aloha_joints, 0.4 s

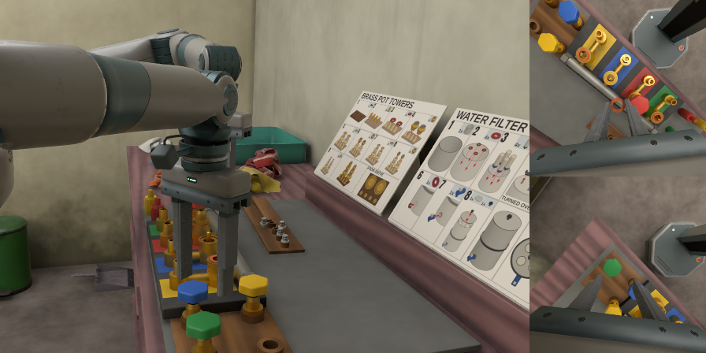R joints 125 72 -123 125 -81 85 13, 458 -409 958, 0 1 -100, -59 81 0, 70. L joints 105 6 -96 94 104 -86 135, 545 -80 993, 0 1 -100, -75 66 0, 33. Torso joints 649. Base. Camera 344 -1045 1277, 29 92 -25, 96 -29 4
[1.833, 0.109, -1.669, 1.632, 1.823, -1.494, 2.352, 0.26, 2.189, 1.264, -2.141, 2.173, -1.413, 1.485, 0.220, 0.55, 0.649, 0.000, 0.000, 0.000]

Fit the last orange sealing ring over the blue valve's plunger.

[1.777, -0.009, -1.713, 1.621, 1.770, -1.419, 2.439, 0.23, 2.158, 1.323, -2.162, 2.159, -1.473, 1.480, 0.055, 0.55, 0.650, 0.000, 0.000, 0.000]
